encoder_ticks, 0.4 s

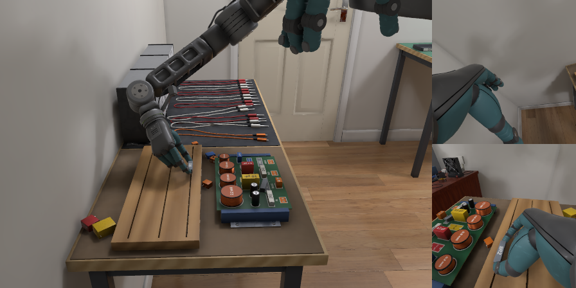R joints 30 42 -50 62 107 -75 -59, 427 -259 47, -53 24 -81, 42 91 -1, 26, tips 14 19 124, 15 75 125, 7 45 63, -11 44 55. L joints 49 60 -30 135 58 -100 53, 449 243 459, 0 0 -100, -100 0 0, 96, tips 15 12 123, 21 -106 124, 4 -106 125, -13 -107 122. Torso joints 482. Base. Camera 702 497 514, -38 -81 -45, -90 43 -1
2388,2523,1476,2751,3270,1199,1372,26,14,19,124,15,75,125,7,45,63,-11,44,55,2604,2730,1712,3588,2713,906,2655,96,15,12,123,21,-106,124,4,-106,125,-13,-107,122,482,0,0,2048

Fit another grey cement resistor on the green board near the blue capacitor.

2387,2524,1475,2756,3268,1202,1377,11,15,33,121,16,61,123,7,45,63,-11,44,55,2604,2730,1712,3588,2713,906,2655,96,15,12,123,21,-106,124,4,-106,125,-13,-107,122,482,0,0,2048
